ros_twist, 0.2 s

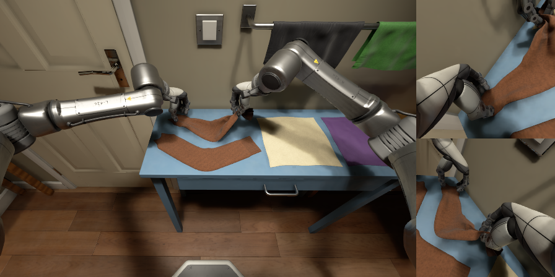R 635 -115 914, 0 0 -100, 91 41 0, 0, tips 18 48 131, 26 64 136, 7 64 135, -11 58 131. L 683 113 862, 0 0 -100, -89 46 0, 41, tips 14 -23 134, 25 -80 136, 7 -79 136, -11 -80 131. Base. Head 0 48. Camera 135 0 1330, 67 0 -75, 0 -100 0

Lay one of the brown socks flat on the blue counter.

right_twist: {linear: {x: 0.000, y: 0.000, z: 0.000}, angular: {x: 0.00, y: 0.00, z: 0.00}}
right_gripper: {position: 0.000}
right_thumb: {thumb_x: 0.000, thumb_y: 0.000, thumb_z: 0.000}
right_index: {index_x: 0.000, index_y: 0.000, index_z: 0.000}
right_middle: {middle_x: 0.000, middle_y: 0.000, middle_z: 0.000}
right_ring: {ring_x: 0.000, ring_y: 0.000, ring_z: 0.000}
left_twist: {linear: {x: 0.000, y: 0.001, z: -0.038}, angular: {x: 0.00, y: 0.00, z: 0.00}}
left_gripper: {position: 0.059}
left_thumb: {thumb_x: -0.008, thumb_y: 0.032, thumb_z: 0.000}
left_index: {index_x: 0.000, index_y: -0.033, index_z: 0.000}
left_middle: {middle_x: 0.000, middle_y: -0.035, middle_z: 0.000}
left_ring: {ring_x: 0.001, ring_y: -0.033, ring_z: 0.000}
cmd_vel: {linear: {x: 0.000, y: 0.000}, angular: {z: 0.00}}
head: {pan: 0.00, tilt: 0.00}
